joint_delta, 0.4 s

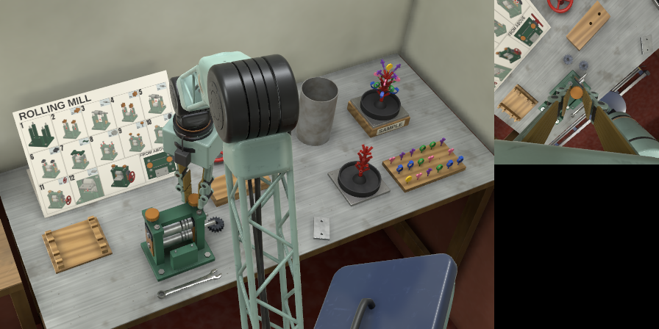R joints 100 18 118 0 44 44, -79 -595 198, 0 0 -100, -58 81 0, 32. Torso joints 33. Base. Camera 411 469 1611, -34 -58 -74, -88 47 4

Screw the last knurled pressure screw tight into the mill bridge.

R500500499500503881492 B500500500
